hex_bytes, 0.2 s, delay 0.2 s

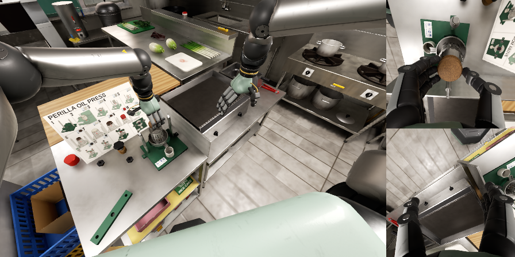R 183 395 439, 0 100 0, -97 0 -24, 126, tips 0 -75 145, 23 74 147, 0 74 147, -23 74 147. L -193 511 458, -1 100 -1, -68 0 73, 48, tips 0 32 145, 23 -28 146, 0 -33 147, -23 -28 146. Base. Camera 727, 0 78 63, 100 0 0

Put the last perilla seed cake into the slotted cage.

8008008008008008000008008008008008008008008008008008008008007F8806800800800BDA80080F8038007F08008008008008007F1800800800800
